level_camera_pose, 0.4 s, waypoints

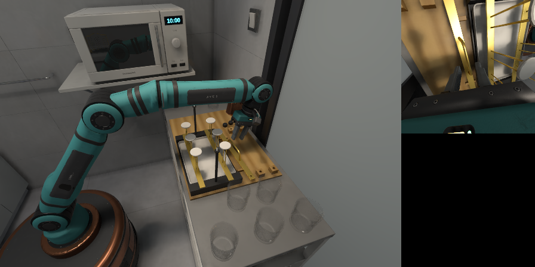R 150 530 629, -28 96 -10, -90 -29 -32, 33. Base. Camera 1420, -2 63 78, 100 3 0
R538632407472596490410471468033 B500500500

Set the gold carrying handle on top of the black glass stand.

R535644406472596490410471468023
